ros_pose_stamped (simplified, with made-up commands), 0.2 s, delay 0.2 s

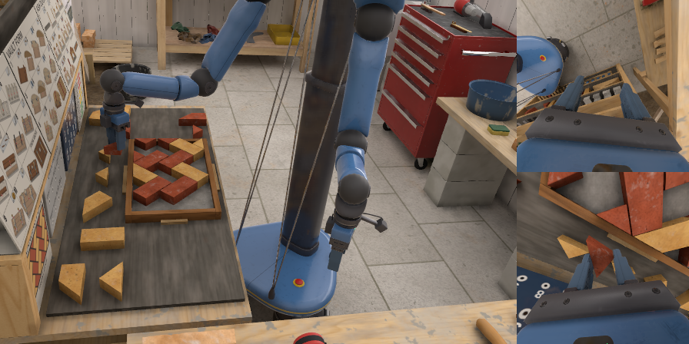R 555 -383 110, 0 0 -100, 2 100 0, 38. L 473 442 91, 0 0 -100, 95 30 0, 66. Base. Camera 1415 831 971, -68 -49 -54, -63 77 10
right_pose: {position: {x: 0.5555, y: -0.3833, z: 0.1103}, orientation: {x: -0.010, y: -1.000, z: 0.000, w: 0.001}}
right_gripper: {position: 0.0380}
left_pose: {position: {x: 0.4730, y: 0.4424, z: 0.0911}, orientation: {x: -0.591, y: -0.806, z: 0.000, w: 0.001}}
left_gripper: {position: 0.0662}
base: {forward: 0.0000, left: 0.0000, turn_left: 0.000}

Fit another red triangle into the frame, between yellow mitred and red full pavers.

right_pose: {position: {x: 0.5878, y: -0.2707, z: 0.1100}, orientation: {x: 0.281, y: -0.960, z: -0.002, w: 0.002}}
right_gripper: {position: 0.0210}
left_pose: {position: {x: 0.4730, y: 0.4423, z: 0.0911}, orientation: {x: -0.591, y: -0.806, z: 0.000, w: 0.001}}
base: {forward: 0.0001, left: 0.0000, turn_left: 0.001}
